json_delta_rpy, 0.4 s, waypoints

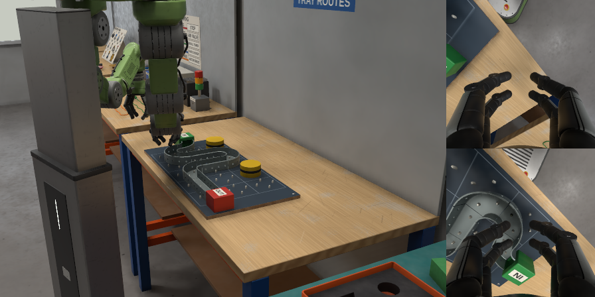R 353 184 896, 1 -1 -100, -43 90 -2, 30, tips 19 -24 146, 18 22 146, -18 22 146, -18 -23 146. L 391 417 945, 0 0 -100, -50 87 0, 30, tips 18 23 146, 18 -23 147, -18 -23 147, -18 23 147. Base. Camera -660 -1224 1475, 64 69 -34, 73 -68 -2

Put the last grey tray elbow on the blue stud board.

{"right": {"position": {"x": 0.4, "y": 0.2, "z": 47.1}, "rotation": {"roll": 0.7, "pitch": 0.5, "yaw": 0.0}, "grip": 0.27, "thumb": {"thumb_x": -0.4, "thumb_y": -1.8, "thumb_z": 0.4}, "index": {"index_x": 0.0, "index_y": 2.7, "index_z": 0.0}, "middle": {"middle_x": 0.0, "middle_y": 3.1, "middle_z": 0.3}, "ring": {"ring_x": 0.0, "ring_y": -2.8, "ring_z": 0.3}}, "left": {"position": {"x": 0.2, "y": 0.0, "z": -0.1}, "thumb": {"thumb_x": 0.0, "thumb_y": 0.1, "thumb_z": 0.0}, "index": {"index_x": 0.0, "index_y": 0.0, "index_z": 0.1}, "middle": {"middle_x": 0.0, "middle_y": -0.1, "middle_z": -0.3}, "ring": {"ring_x": 0.0, "ring_y": -0.1, "ring_z": 0.0}}, "base": {"forward": 0.0, "left": 0.1, "turn_left": 0.0}}
